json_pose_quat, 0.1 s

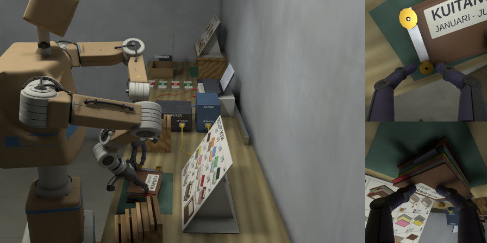R 313 -14 65, 54 36 -76, -55 84 1, 33, tips 0 -25 146, 0 24 147. L 320 129 78, 0 0 -100, -54 -84 0, 33, tips 0 25 146, 0 -24 146. Base. Camera 192 -1340 859, 19 91 -37, 98 -19 2
{"right": {"position": [0.313, -0.014, 0.065], "rotation": [0.330, -0.268, 0.899, 0.102], "gripper": 0.033, "thumb": [0.000, -0.025, 0.146], "index": [0.000, 0.024, 0.147]}, "left": {"position": [0.320, 0.129, 0.078], "rotation": [0.002, 0.959, -0.283, 0.000], "gripper": 0.033, "thumb": [0.000, 0.025, 0.146], "index": [0.000, -0.024, 0.146]}, "base": [0.000, 0.000, 0.000]}

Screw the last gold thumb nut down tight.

{"right": {"position": [0.312, -0.015, 0.061], "rotation": [0.327, -0.270, 0.900, 0.098], "gripper": 0.038, "thumb": [0.000, -0.026, 0.147], "index": [0.000, 0.029, 0.148]}, "left": {"rotation": [0.002, 0.998, -0.055, 0.000], "thumb": [0.000, 0.026, 0.146], "index": [0.000, -0.025, 0.146]}}
